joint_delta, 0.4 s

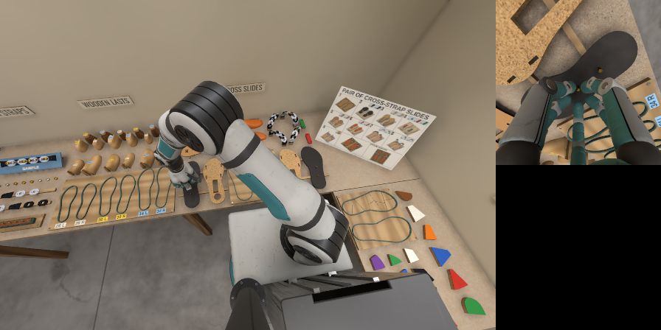R joints -50 45 101 0 34 -40, 405 410 56, 0 0 -100, 0 100 0, 24, tips 0 -20 147, 19 -6 147, 12 16 147, -12 16 147, -19 -6 147. Torso joints 773. Base. Camera 7 180 861, 49 -7 -87, -15 -99 0

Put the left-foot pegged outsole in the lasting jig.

R500506498500497500498t500502500i498501500m499499500r501499500l502501500
